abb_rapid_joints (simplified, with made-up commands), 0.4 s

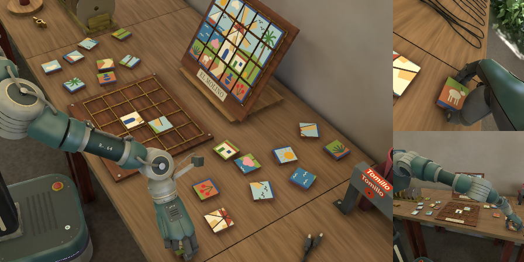R joints 28 72 -57 60 44 -51 95, 408 -689 838, 1 1 -100, 9 -100 -1, 55, tips 15 10 124, 24 80 126, 6 80 126, -10 40 66, -22 39 60. Torso joints 807. Base. Camera 203 -1277 1848, 27 65 -71, 93 -37 1
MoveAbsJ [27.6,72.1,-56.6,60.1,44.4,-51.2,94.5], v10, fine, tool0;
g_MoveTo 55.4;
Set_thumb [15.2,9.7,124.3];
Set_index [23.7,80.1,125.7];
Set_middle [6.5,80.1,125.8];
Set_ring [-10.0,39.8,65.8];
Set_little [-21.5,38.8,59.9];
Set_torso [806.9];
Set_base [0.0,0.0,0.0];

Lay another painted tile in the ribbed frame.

MoveAbsJ [24.6,81.5,-56.2,76.9,44.3,-53.3,98.0], v200, fine, tool0;
g_MoveTo 38.3;
Set_thumb [15.7,24.7,123.4];
Set_index [23.5,73.5,124.7];
Set_middle [6.5,72.0,124.3];
Set_ring [-9.9,40.2,61.1];
Set_little [-20.3,39.9,55.1];
